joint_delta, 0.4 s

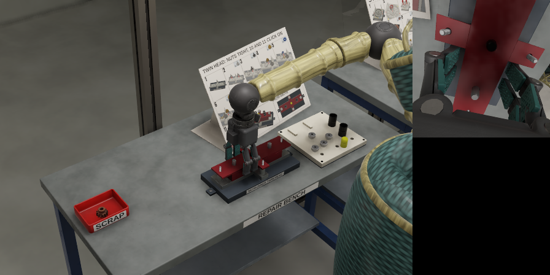R joints 103 38 78 117 -83 -82 -5, 628 -53 69, 0 0 -100, -99 12 0, 74. Torso joints 611. Base. Camera -318 967 1211, 59 -54 -60, -68 -73 0

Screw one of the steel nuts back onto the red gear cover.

R526508520499534475490500 T501 B500500500
